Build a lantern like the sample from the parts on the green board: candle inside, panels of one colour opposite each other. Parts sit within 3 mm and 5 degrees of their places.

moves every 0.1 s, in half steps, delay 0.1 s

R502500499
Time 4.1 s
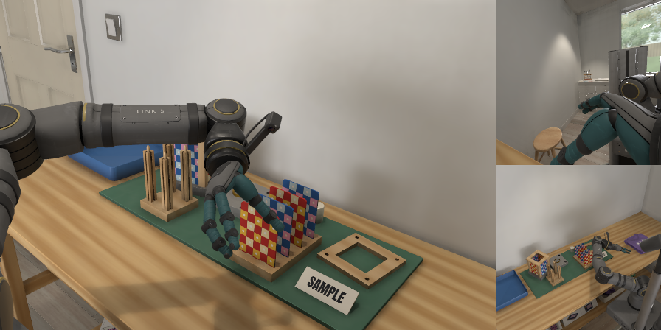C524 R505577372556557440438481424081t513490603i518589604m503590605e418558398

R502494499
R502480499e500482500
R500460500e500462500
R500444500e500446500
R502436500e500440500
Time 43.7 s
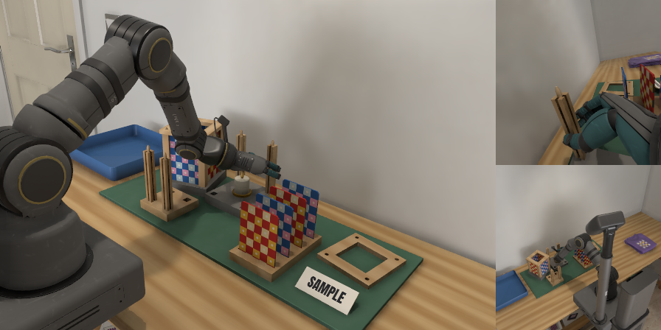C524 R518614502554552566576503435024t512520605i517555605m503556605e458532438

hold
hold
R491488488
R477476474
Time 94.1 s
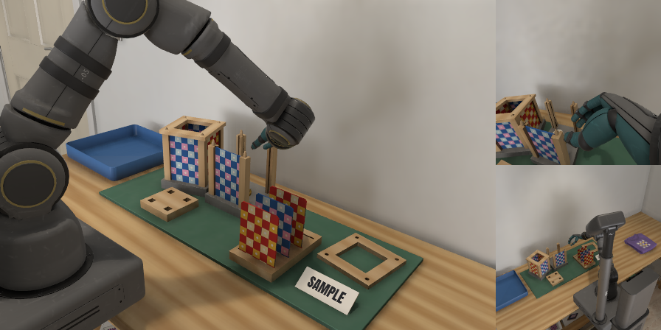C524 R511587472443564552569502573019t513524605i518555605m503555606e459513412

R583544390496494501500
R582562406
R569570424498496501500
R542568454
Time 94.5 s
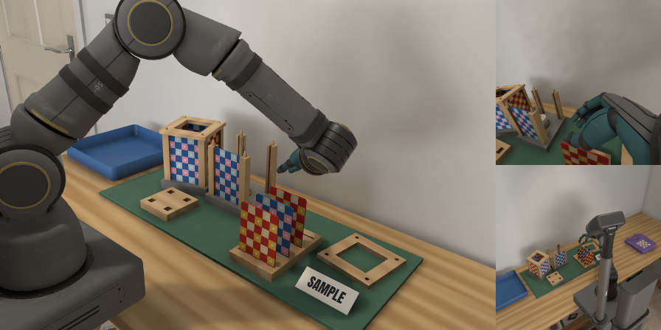C524 R524593455442565549566504575019t513524605i518555605m503555606e469520410

R517558481
R500538498
hold
hold
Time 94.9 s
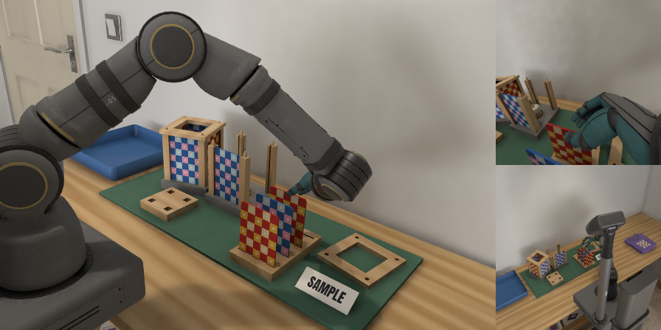C524 R527602451441565548566504575019t513524605i518555605m503555606e476527409

hold
hold
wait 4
R495510505t500504500i500497500m500496500
R488520509t500506500i500495500m500494500
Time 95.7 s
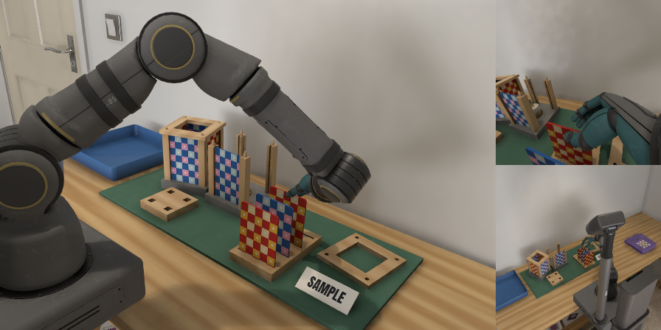C524 R527603451441565548566504575019t513524605i518555605m503555606e476527409

R483530512i500495500
R483530512t500505500i500495500m500494500
R488522509t500505500i500495500m500494500
Rt500505500i500495500m500494500
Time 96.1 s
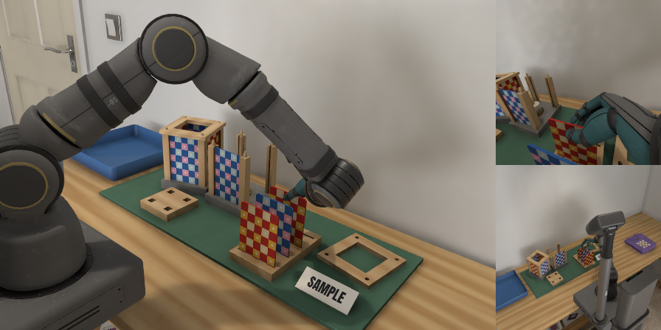C524 R525606453441565548566504575008t513529605i518550605m503549606e476528410

Rt500505500i500494500m500495500
Rt500502499i500497500m500498499
Rt500506498i500497498m500498498
Rt500510496i499496497m500496497
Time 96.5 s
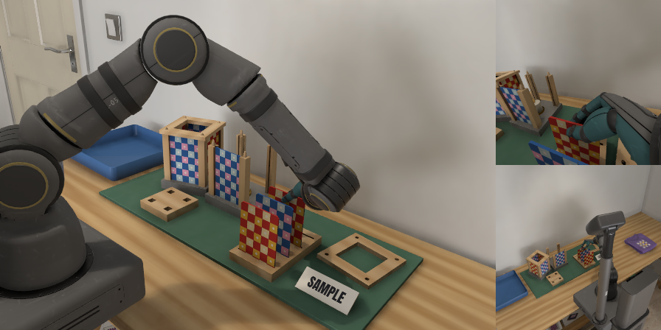C524 R524608453441565548566504575000t513532605i518545606m503544606e476528410

Rt501512495i499495497
Rt501511496
Rm501495498
R499500498503500497500t500509497
R497496495505500495500
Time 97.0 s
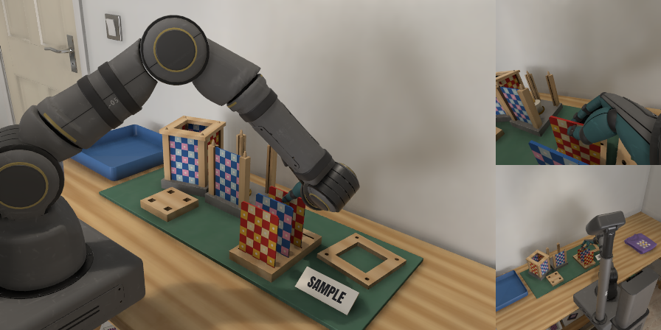C524 R524608453441565548566504575000t513533604i517545605m503545605e476528410

R495478495t500508497i500496499
R497460497
R496444501502504499500
R492440508500508500500
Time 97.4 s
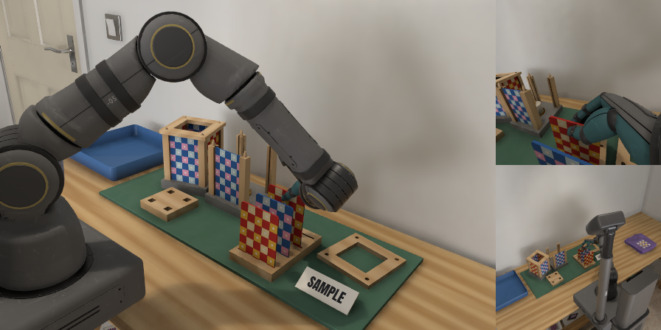C524 R524605453443565549566501575000t513533604i517545605m504545606e475526410

R483454521502520500500m500496498
R473476535502532500500
R465494545503542503500
R459504552503548503500
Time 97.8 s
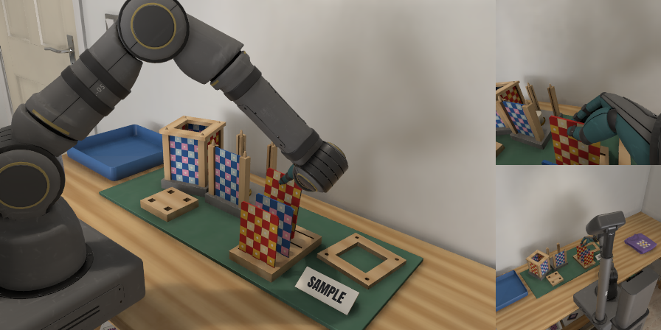C524 R522598455447565555572500569000t513533604i518545605m504544605e469520409

R455506551503550503500
R456504549503550503500
R462502538503548503500
R469500526501548502500
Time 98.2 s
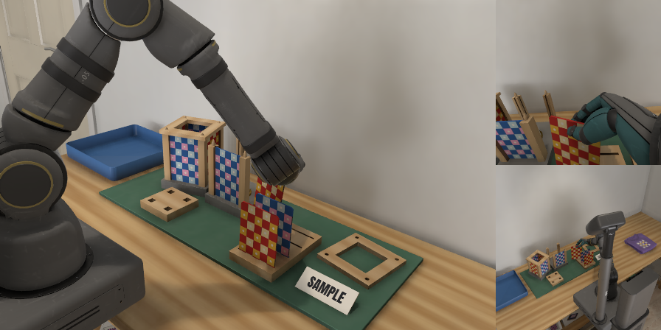C524 R516598464463563568588499548000t513533604i518545605m504544605e460513410

R478498515501550502500
R484498508500550500500
R486498505500550500500
R488498505500550500500
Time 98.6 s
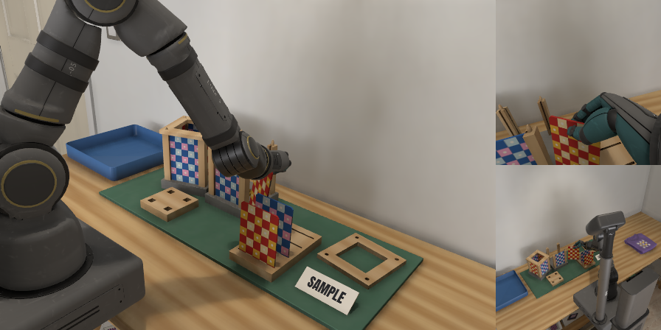C524 R512598468482562577597500523000t513533604i518545605m504544605e452508409

R489498504502550500500
R491496504502550500500
R491496504502550500500
R493496503502550500500
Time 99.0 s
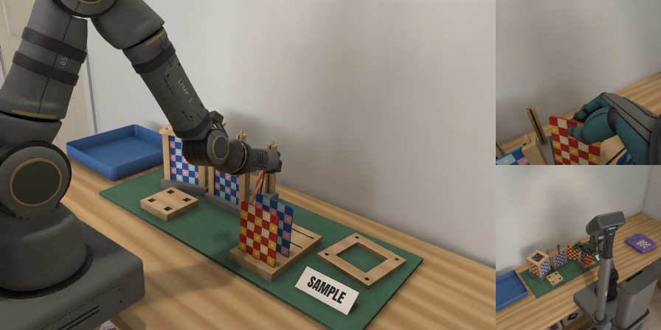C524 R511597469503561579600499496000t513533604i518545605m504544605e446506410

R493498503500550500500
R493498503500552500500
R493498504501552502500
R493496504501552502500
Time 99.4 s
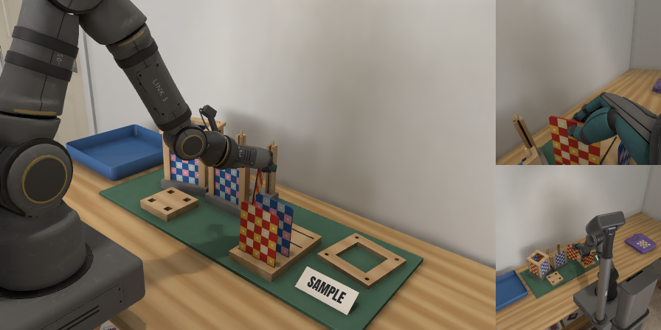C524 R511597470524560576595499470000t513533604i518545605m504544605e441505413

R494488509500548502500
R494476515497542503500
R499446531492532506500
R504416546490522508500
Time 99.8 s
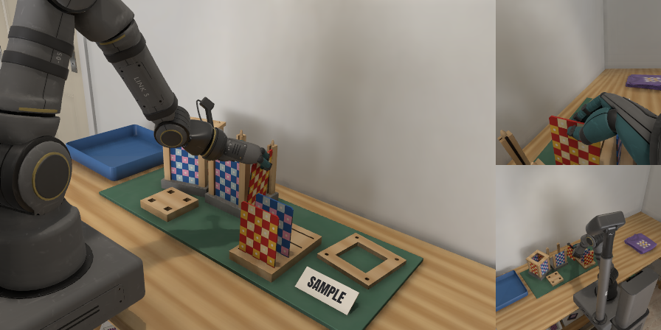C524 R510595471543561567585500447000t513533604i518545605m504544605e437506417

R511392558489514510500
R518382564489510510500
R520376571488508509500
R518380574487506511500
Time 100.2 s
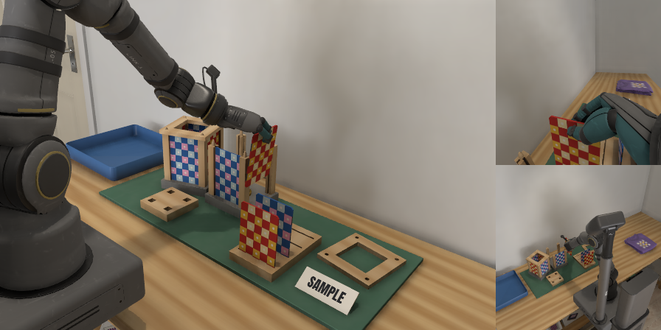C524 R512580478547566559578500438000t513533604i518545605m504544605e434504414

R504400579489506510500
R492430578491504510500
R487470563494504507500
R488504540
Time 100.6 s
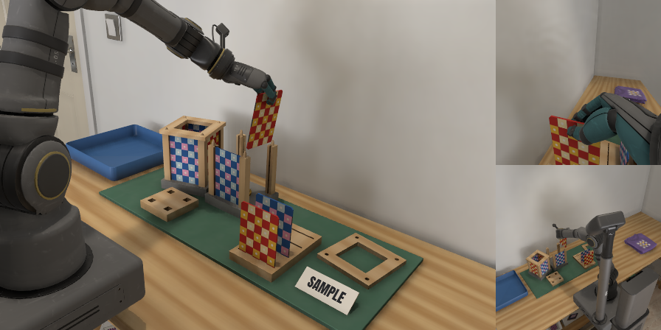C524 R513564490546571553576500435000t513533604i518545605m504544605e435506417

R493516519
hold
hold
hold
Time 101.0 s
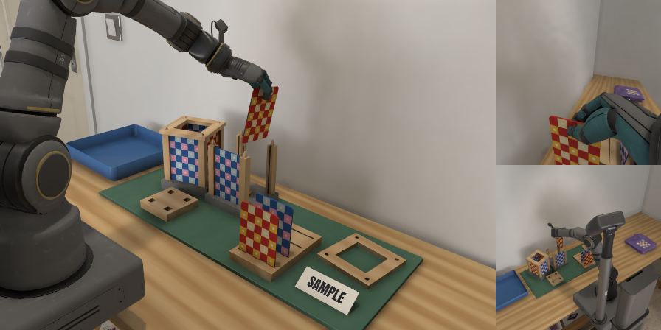C524 R512565495545573551575500434000t513533604i518545605m504544605e436507421

R502500500
hold
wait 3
R500498498494498492500
R500498500489498487500
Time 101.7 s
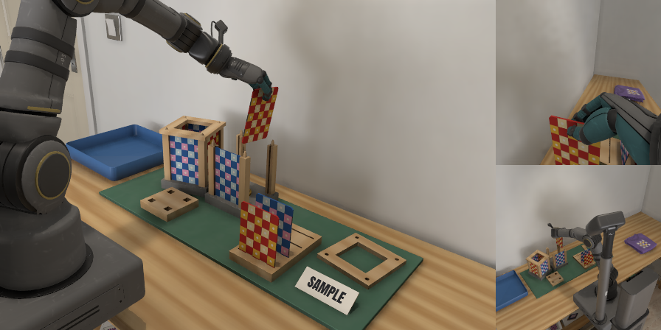C524 R512565495545573552575500434000t513533604i518545605m504544605e436508421

R498498500486498482500
R498500500486500482500
R498500500489500487500
hold
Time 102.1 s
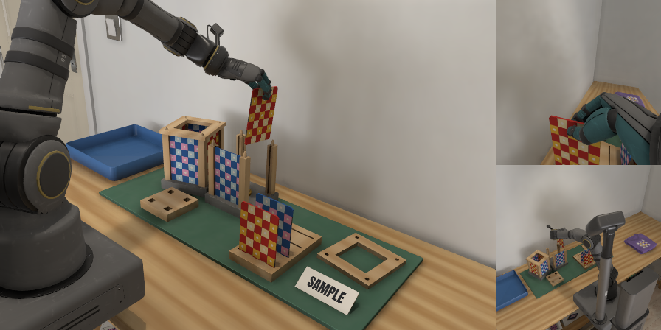C524 R511565495550573547575490435000t513533604i518545605m504544605e435508422

hold
hold
hold
hold
hold
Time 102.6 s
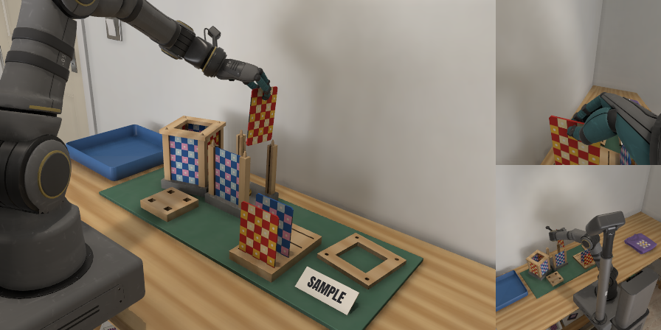C524 R511565495552572545575486435000t513533604i518545605m504544605e435509423

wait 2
R502500492
R501504486
R500512482
R500520482
R499526485
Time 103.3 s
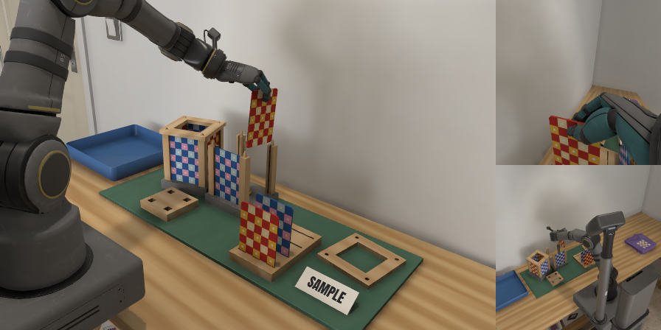C524 R511565494552572545575486435000t513533604i518545605m504544605e435508422

R501528494
R505522503
R510512511500498500500
R509504512500494500500
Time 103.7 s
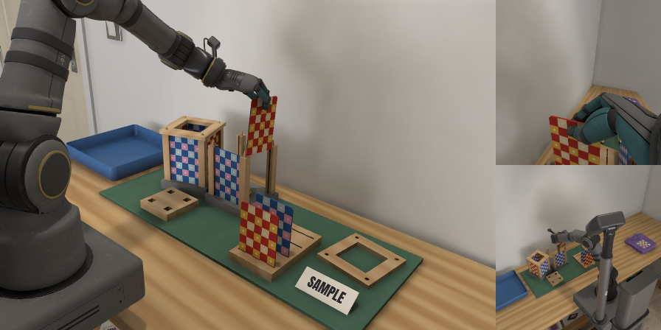C524 R511569492552572545575486435000t513533604i518545605m504544605e435508423

R506500510500492500500
R501500506500490500500
R499500506500488500500
R497500505500488500500
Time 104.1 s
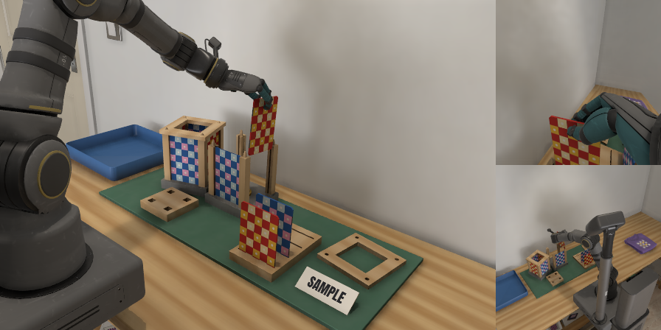C524 R512570494551572547578486439000t513533604i518545605m504544605e435509423

R499498504500490500500
R501498502500496500500t500507498
R504500499500504500500
R504500499500506500500
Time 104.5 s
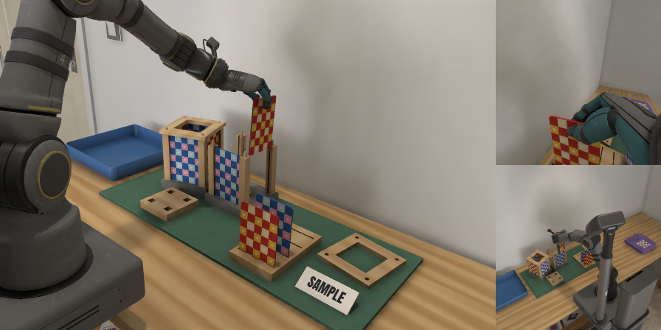C524 R512570495548572549580486442000t513533604i518545605m504544605e435508422

hold
hold
hold
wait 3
R507500506502502500500
